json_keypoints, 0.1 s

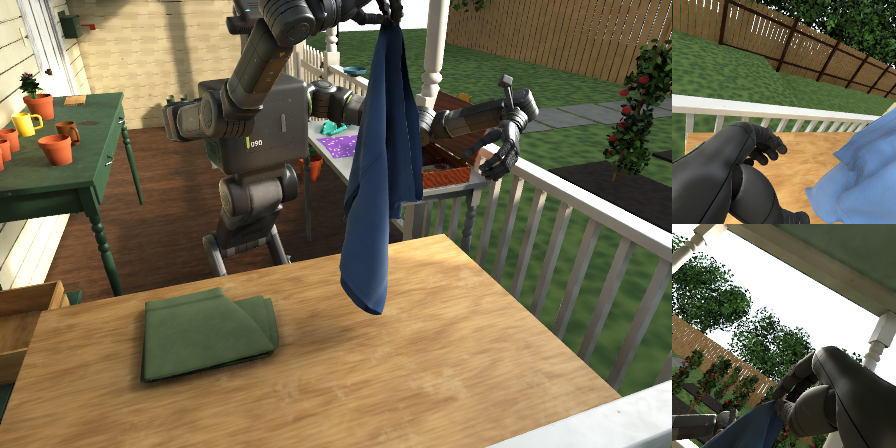R 531 46 688, -4 84 -54, -1 54 84, 0, tips 13 46 122, 21 55 125, 3 56 125, -12 50 122, -28 52 110. L 598 291 373, -29 -80 -52, -94 33 1, 71, tips 15 -4 124, 21 -90 126, 4 -90 125, -12 -90 121, -28 -92 108. Base. Camera 1219 -529 756, -72 49 -50, 56 83 0
{"right": {"points": [536.5, -55.6, 752.1, 531.4, 40.3, 679.4, 531.2, 51.0, 696.3], "thumb": [13.4, 45.6, 121.5], "index": [21.2, 55.1, 125.3], "middle": [2.7, 55.5, 125.2], "ring": [-12.2, 49.6, 121.7], "little": [-27.6, 51.6, 109.6]}, "left": {"points": [633.1, 387.5, 436.4, 555.4, 306.5, 374.0, 641.4, 276.2, 373.0], "thumb": [14.9, -3.9, 124.3], "index": [20.7, -90.1, 125.5], "middle": [4.2, -90.1, 125.2], "ring": [-12.0, -90.0, 121.4], "little": [-27.6, -91.9, 108.3]}, "base": [0.0, 0.0, 0.000]}

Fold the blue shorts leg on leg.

{"right": {"points": [538.9, -53.9, 752.8, 529.9, 42.1, 680.6, 529.1, 52.6, 697.6], "thumb": [19.8, 76.0, 103.1], "index": [19.5, 33.2, 114.6], "middle": [4.4, 44.7, 119.9], "ring": [-12.2, 49.5, 121.7], "little": [-27.5, 51.6, 109.6]}, "left": {"points": [635.8, 390.4, 432.1, 557.4, 308.2, 372.5, 642.8, 277.1, 372.3], "thumb": [15.0, -4.1, 124.3], "index": [20.8, -90.3, 125.6], "middle": [4.2, -90.0, 125.2], "ring": [-12.0, -89.7, 121.4], "little": [-27.7, -92.0, 108.4]}}
